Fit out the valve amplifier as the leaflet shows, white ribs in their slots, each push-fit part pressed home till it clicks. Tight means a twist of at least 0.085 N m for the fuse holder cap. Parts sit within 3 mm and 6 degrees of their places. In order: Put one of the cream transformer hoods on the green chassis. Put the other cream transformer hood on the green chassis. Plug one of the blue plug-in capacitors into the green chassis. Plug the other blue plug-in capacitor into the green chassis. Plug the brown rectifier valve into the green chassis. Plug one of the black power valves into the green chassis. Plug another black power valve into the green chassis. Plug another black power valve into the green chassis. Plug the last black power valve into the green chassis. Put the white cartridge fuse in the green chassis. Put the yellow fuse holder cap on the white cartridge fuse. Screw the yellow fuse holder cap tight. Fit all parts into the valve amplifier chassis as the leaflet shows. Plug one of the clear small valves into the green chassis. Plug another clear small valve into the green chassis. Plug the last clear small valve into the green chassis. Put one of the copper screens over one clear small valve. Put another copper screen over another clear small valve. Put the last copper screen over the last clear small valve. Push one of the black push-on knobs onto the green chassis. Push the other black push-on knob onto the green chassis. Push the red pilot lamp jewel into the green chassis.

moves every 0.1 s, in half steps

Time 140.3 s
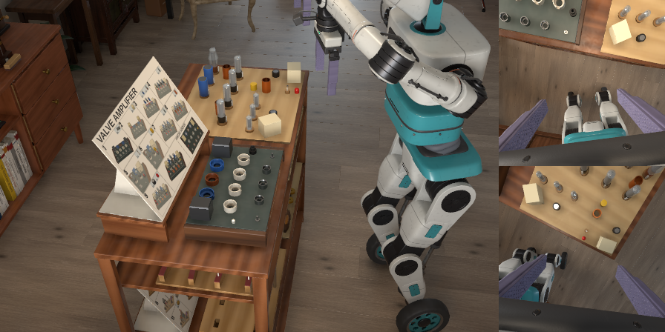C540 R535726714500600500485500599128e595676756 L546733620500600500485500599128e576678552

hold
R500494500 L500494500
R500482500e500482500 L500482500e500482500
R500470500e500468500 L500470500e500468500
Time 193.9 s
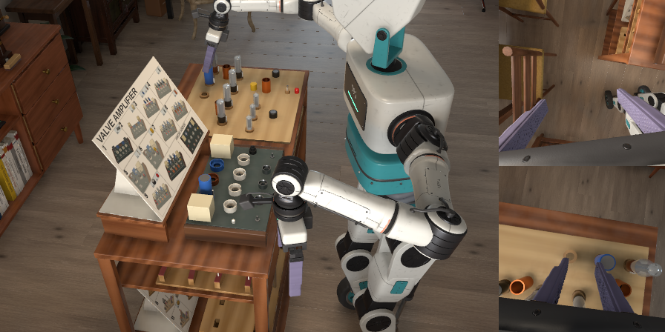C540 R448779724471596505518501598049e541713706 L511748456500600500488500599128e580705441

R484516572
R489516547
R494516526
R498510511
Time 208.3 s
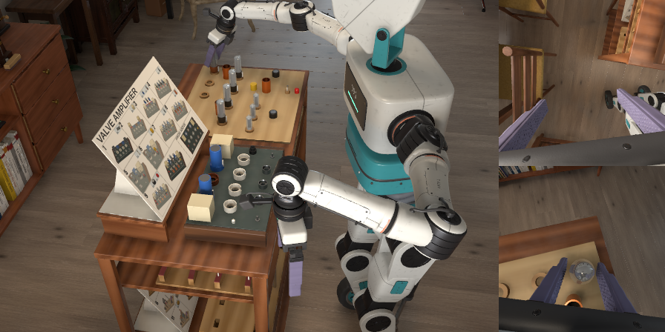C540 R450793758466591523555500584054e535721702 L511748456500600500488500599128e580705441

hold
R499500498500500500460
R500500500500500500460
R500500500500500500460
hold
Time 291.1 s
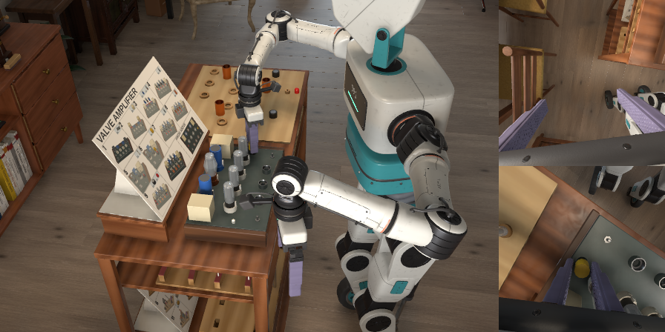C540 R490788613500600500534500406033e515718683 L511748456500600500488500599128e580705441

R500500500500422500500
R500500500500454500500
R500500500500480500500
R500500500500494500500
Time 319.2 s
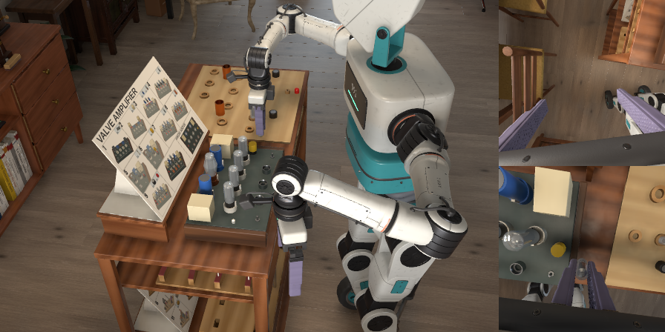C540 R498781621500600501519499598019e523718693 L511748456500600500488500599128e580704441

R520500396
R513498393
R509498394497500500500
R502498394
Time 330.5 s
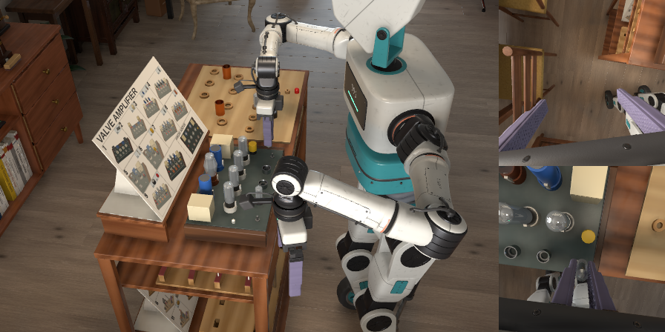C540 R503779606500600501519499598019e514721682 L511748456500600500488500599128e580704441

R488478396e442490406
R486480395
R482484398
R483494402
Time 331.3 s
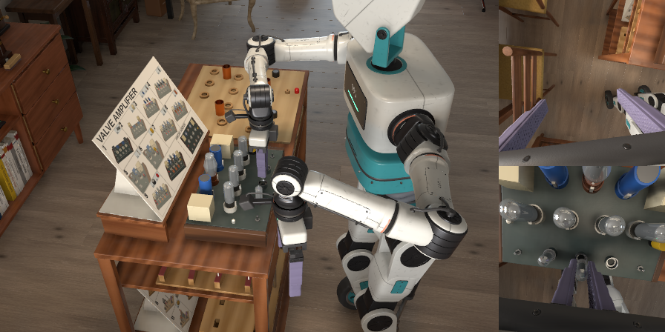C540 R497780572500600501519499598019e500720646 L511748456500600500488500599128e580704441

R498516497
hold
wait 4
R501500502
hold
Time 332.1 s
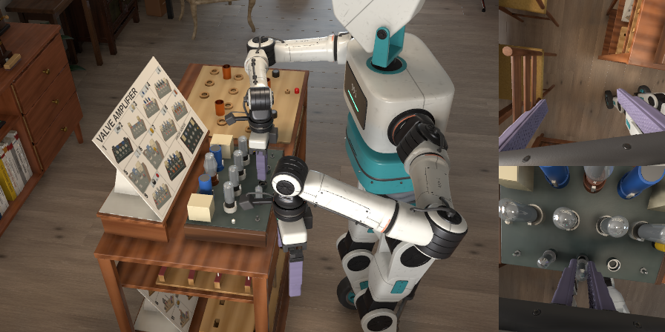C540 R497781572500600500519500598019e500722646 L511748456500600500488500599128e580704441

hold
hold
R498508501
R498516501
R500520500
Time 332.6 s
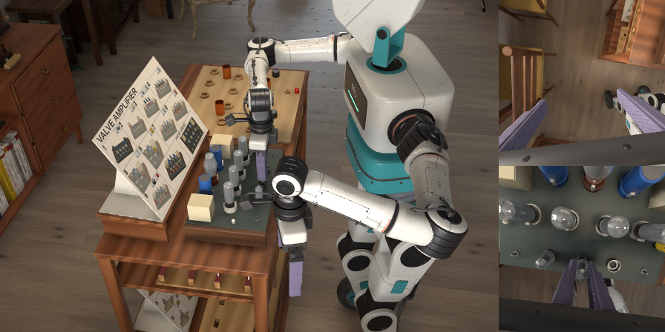C540 R497783572500600500519500598019e500723646 L511748456500600500488500599128e580704441

R500520500
R500518500
R500518500
R500520500
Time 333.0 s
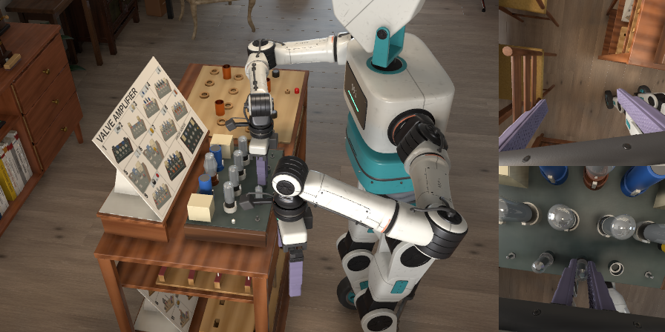C540 R497787572500600500519500598019e500725647 L511748456500600500488500599128e580704441

R500522500
R500520503
R500516503
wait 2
R501508502
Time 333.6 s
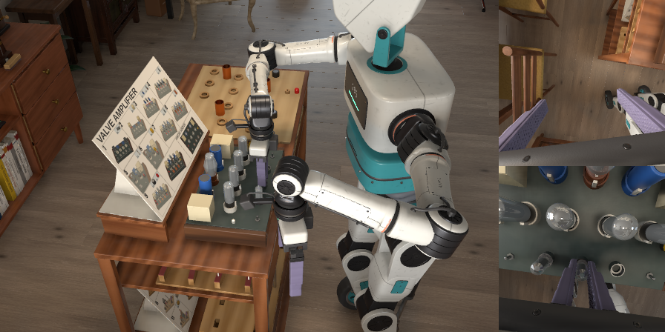C540 R497788572500600500519500598019e500725647 L511748456500600500488500599128e580704441

R501500502
R501498502e498490501
hold
hold
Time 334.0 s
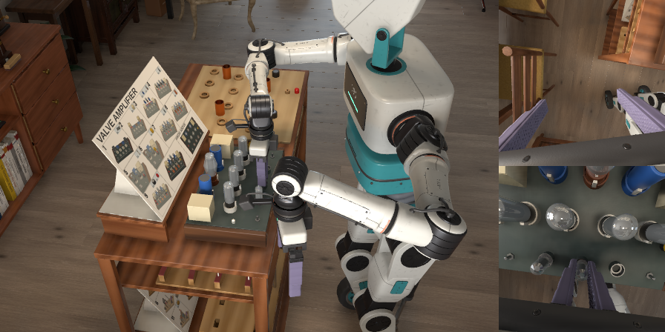C540 R497788572500600500519500598019e500724647 L511748456500600500488500599128e580705441

hold
R500498500500500500511
R498500501
hold
hold
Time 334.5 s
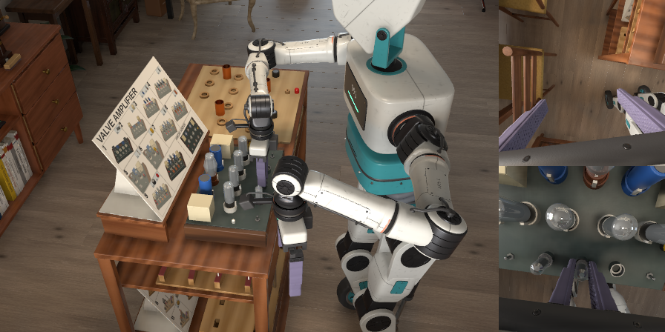C540 R497788572500600500519500598030e500724647 L511748456500600500488500599128e580705441

R500500500
hold
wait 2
R500480500
R500454500
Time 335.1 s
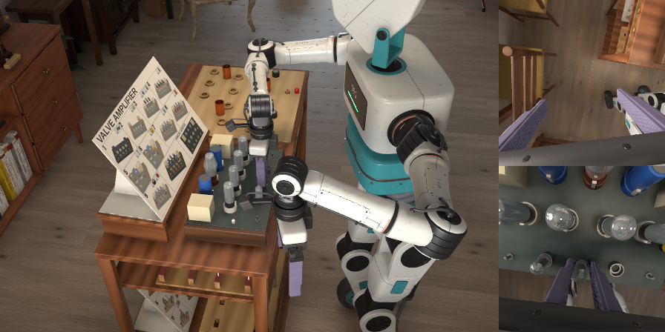C540 R497786572500600500519500598030e500723647 L511748456500600500488500599128e580705441

R501430502
R501418509
R499422530
R498438553e509454545
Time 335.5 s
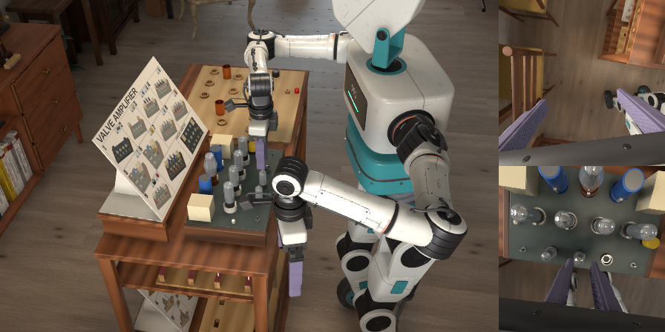C540 R497772574500600500519500598030e500716649 L511748456500600500488500599128e580705441

R496462578e519454577
R497482597e528478593
R497500607e536502597
R497514607502500499503e543514597
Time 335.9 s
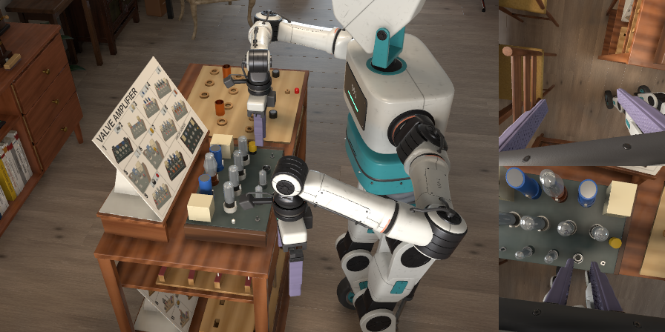C540 R497765595499600499519501598030e506711668 L511748457500600500488500599128e580705441

R496518606e551516594
R496520606e560514592
R497520607
R497520607
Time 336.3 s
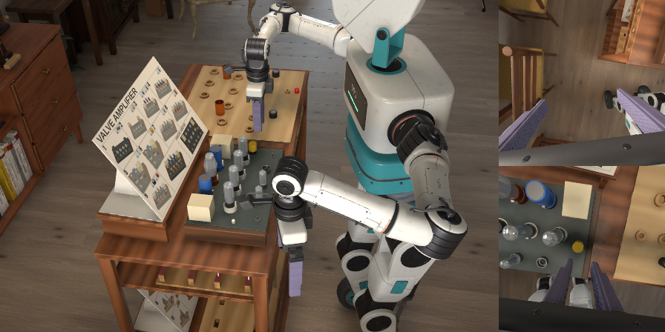C540 R496769618500600499519501598033e519714688 L511748456500600500488500599128e580705441

R497520607
R498522606
R497520604
R496520606
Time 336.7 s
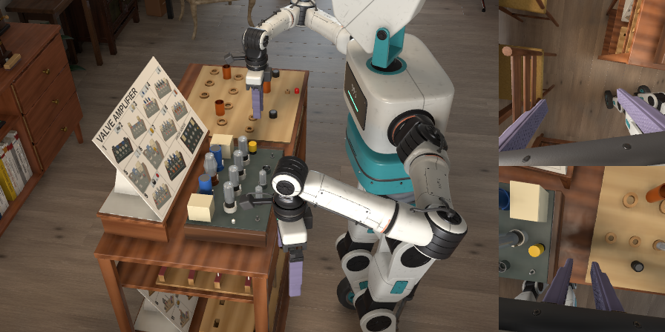C540 R495774641500600500519500598033e536716703 L511748456500600500488500599128e580705441

R496520606
R496520606
R496520606
R496520606
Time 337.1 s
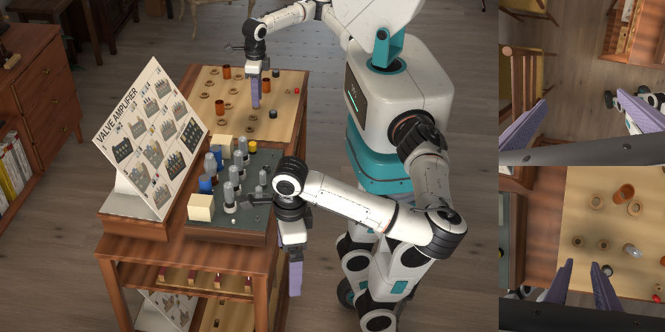C540 R494778664500600500519501598033e553716711 L511748456500600500488500599128e580705441

R496520606
R496518603
R498518592
R498516574
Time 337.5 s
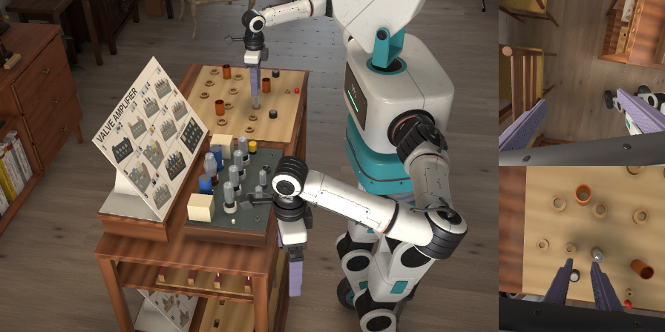C540 R494782686500600499519501598033e564715713 L511748456500600500488500599128e580705441

R498516550
R499516527
R500512510
R500504503
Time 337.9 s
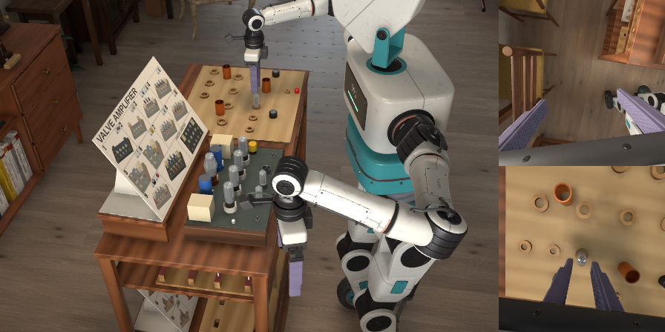C540 R494785693500600500519500598033e566715713 L511748456500600500488500599128e580705441

hold
R500500500
hold
hold
R500500497
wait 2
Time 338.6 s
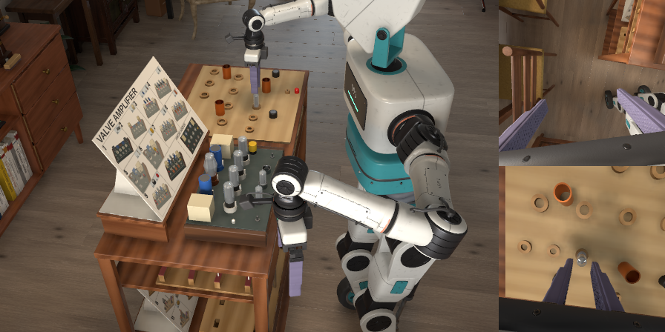C540 R494785693500600500519500598033e566715713 L511748456500600500488500599128e580705441

hold
R500526500
R500552500
R500556500
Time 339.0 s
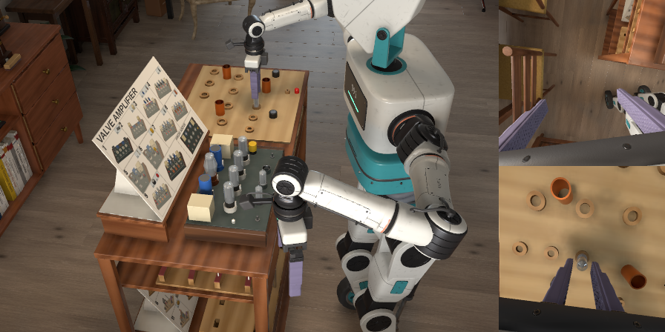C540 R494791693500600500519500598033e565715713 L511748456500600500488500599128e580705441

R500548500
R500538500
R500528500
R500514500
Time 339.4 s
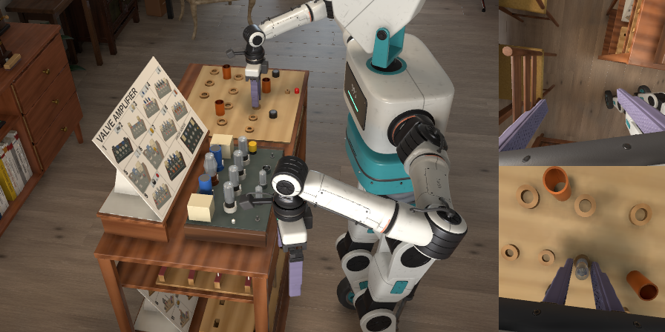C540 R494800693500600500519500598033e564716713 L511748456500600500488500599128e580705441

hold
hold
R500500500500500500467
R500500500
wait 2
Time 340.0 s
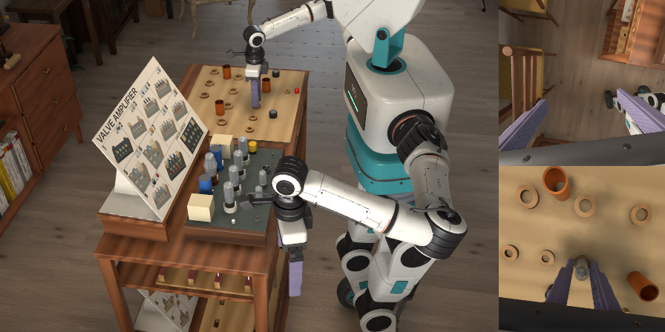C540 R494800693500600500519500598020e564716713 L511748456500600500488500599128e580705441

hold
hold
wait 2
R500482497
R500466493
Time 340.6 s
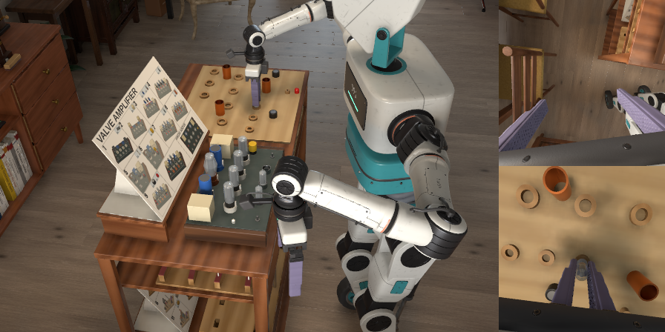C540 R494799693500600500519500598019e564716713 L511748456500600500488500599128e580705441

R502464472
R504470446
R506476421
R506480403
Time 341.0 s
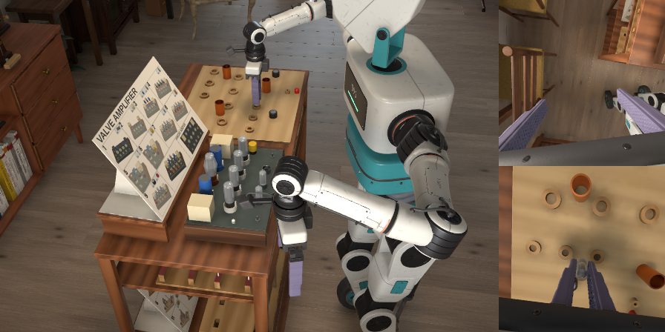C540 R494792682500600500519500598019e562716713 L511748456500600500488500599128e580705441

R507484398
R507484398e449506487 Le501500502
R507482398
R507482398
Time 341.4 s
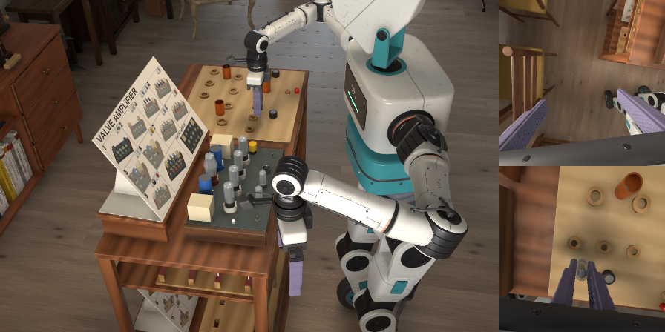C540 R496788660500600501519499598019e551718710 L511748456500600500488500599128e580704441

R508484399
R508484399
R507482398
R507484398e421496450
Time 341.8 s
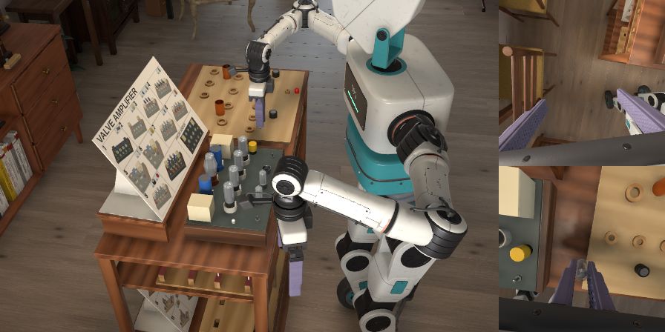C540 R497784638500600501519499598019e535719702 L511748456500600500488500599128e580704441

R507484398e420498438
R507482398e424498436
R507484398
R507484398
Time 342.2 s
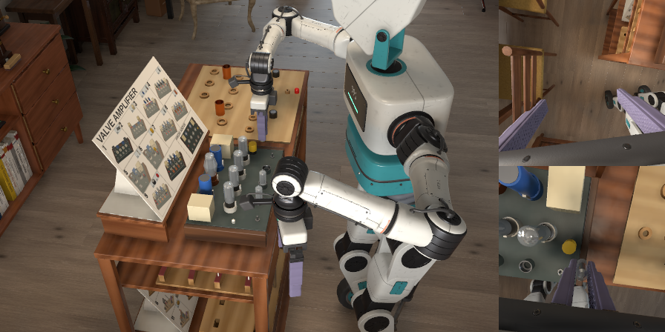C540 R499781615500600501519499598019e518719687 L511748456500600500488500599128e580705441

R507482398
R507486402
R505496416
R505508433
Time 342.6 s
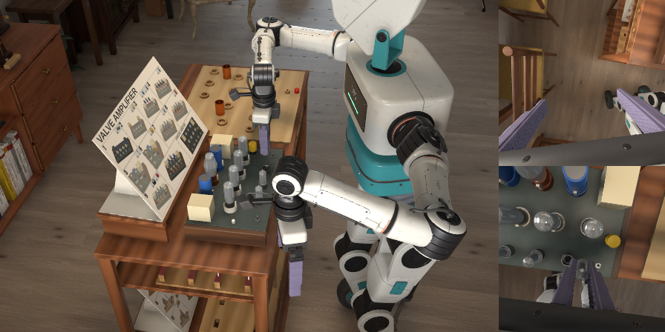C540 R500778596500600501519499598019e506718668 L511748456500600500488500599128e580705441

R503518459
R501520480
R500514493
hold
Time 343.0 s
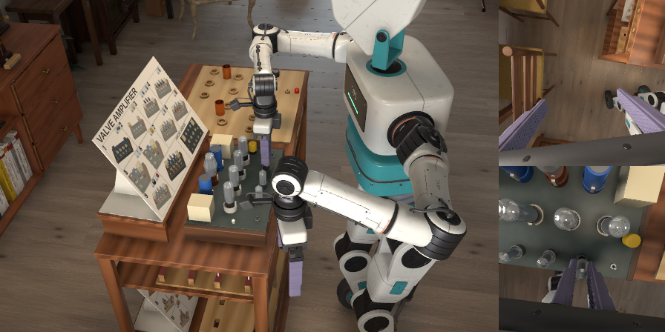C540 R500782589500600500519500598019e503720663 L511748456500600500488500599128e580705441

hold
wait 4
R500498503
hold
R500500500
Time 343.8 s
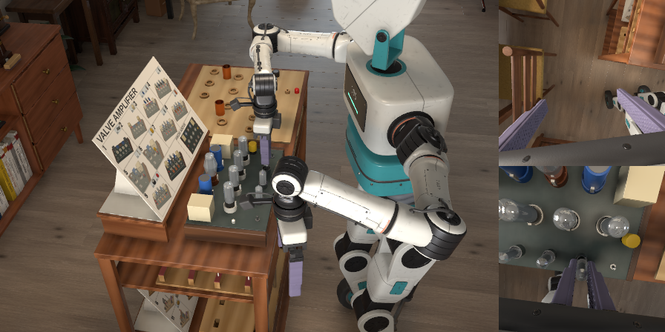C540 R500781589500600500519500598019e504720663 L511748456500600500488500599128e580705441

hold
R500502500
R500508500
R500516500
R500520500
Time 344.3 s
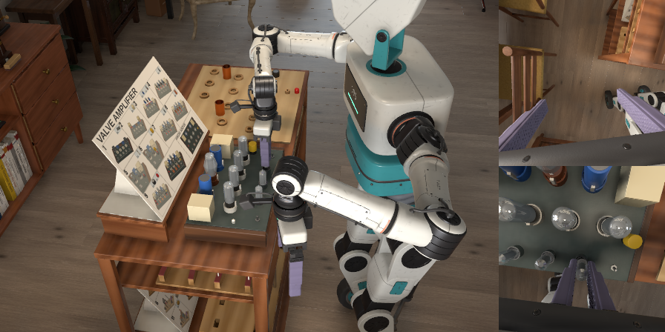C540 R500784589500600500519500598019e504721663 L511748456500600500488500599128e580705441

R502520499
R500518500
R500516500
R498518501
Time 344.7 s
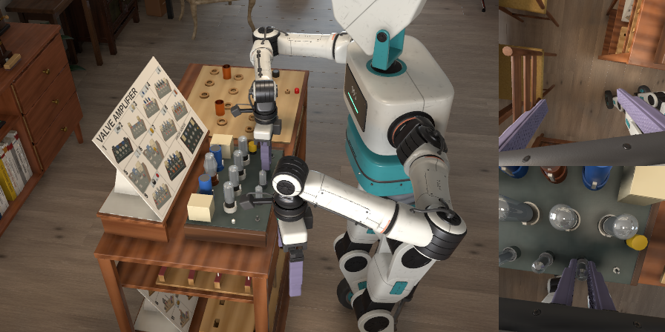C540 R501787589500600500519500598019e504723663 L511748456500600500488500599128e580705441

R498524501
R498522501
hold
hold
R498508501
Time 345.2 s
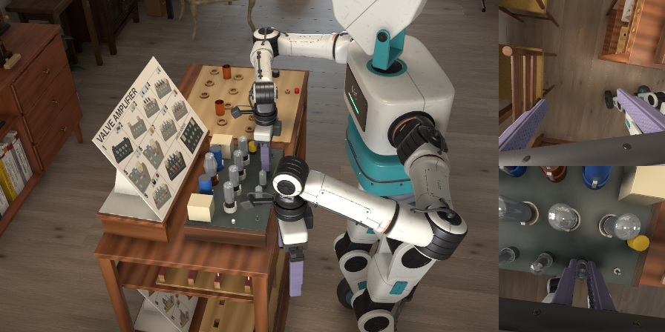C540 R501788589500600500519500598019e504723663 L511748456500600500488500599128e580705441

R498500501
R498498501
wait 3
R498500501500500500511
hold
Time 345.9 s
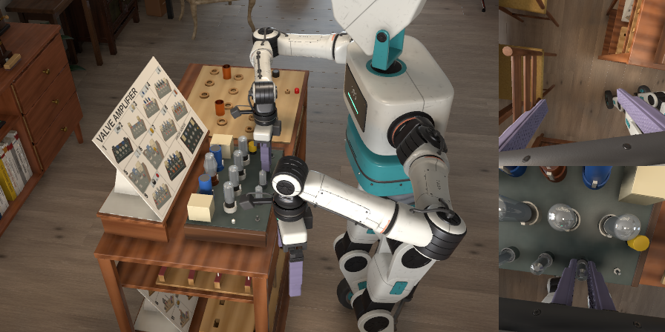C540 R501788589500600500519500598019e504723663 L511748456500600500488500599128e580705441

hold
hold
R500500500
hold
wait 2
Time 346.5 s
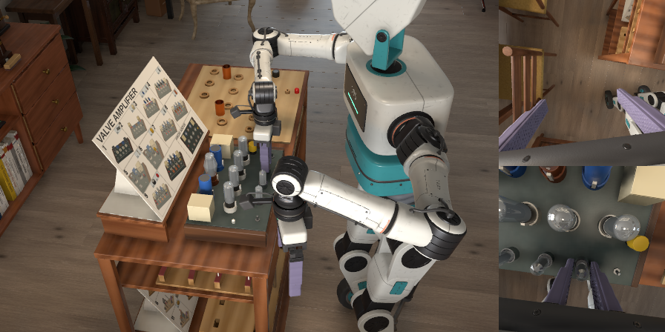C540 R500788589500600500519500598030e504723663 L511748456500600500488500599128e580705441

hold
R500480500
R500458500
R501442502
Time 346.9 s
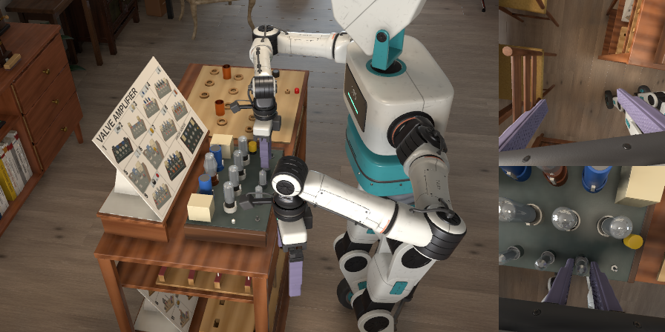C540 R500782589500600500519500598030e504721663 L511748456500600500488500599128e580705441

R500438507
R496448525
R492466547
R487490572
